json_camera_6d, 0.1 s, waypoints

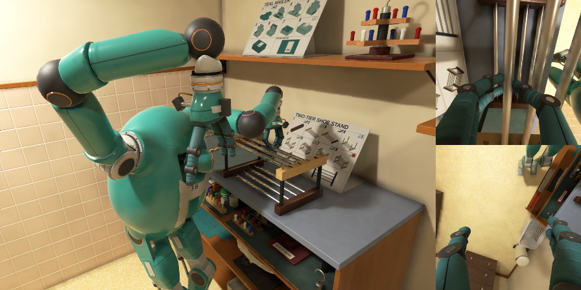R -13 35 562, 4 94 35, 49 -33 81, 126, tips 0 -75 146, 12 74 147, -12 74 147. L 246 7 1235, 5 94 35, -85 22 -48, 10, tips 0 14 145, 12 -14 147, -12 -14 147. Base. Camera 1485, -4 -93 -36
{"right": {"position": [-0.013, 0.035, 0.562], "rotation": [-0.872, -0.136, 0.470, 0.487, -0.328, 0.810], "gripper": 0.126, "thumb": [0.000, -0.075, 0.146], "index": [0.012, 0.074, 0.147], "middle": [-0.012, 0.074, 0.147]}, "left": {"position": [0.246, 0.007, 1.235], "rotation": [0.528, 0.271, -0.805, -0.848, 0.219, -0.483], "gripper": 0.010, "thumb": [0.000, 0.014, 0.145], "index": [0.012, -0.014, 0.147], "middle": [-0.012, -0.014, 0.147]}, "base": [0.000, 0.000, 0.000]}

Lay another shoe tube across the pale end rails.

{"right": {"position": [-0.014, 0.035, 0.562], "rotation": [-0.867, -0.142, 0.477, 0.496, -0.328, 0.804], "gripper": 0.126, "thumb": [0.000, -0.075, 0.146], "index": [0.012, 0.074, 0.147], "middle": [-0.012, 0.074, 0.147]}, "left": {"position": [0.246, 0.007, 1.234], "rotation": [0.533, 0.280, -0.798, -0.845, 0.218, -0.488], "gripper": 0.014, "thumb": [0.000, 0.016, 0.145], "index": [0.012, -0.016, 0.147], "middle": [-0.012, -0.016, 0.147]}, "base": [0.000, 0.000, 0.000]}
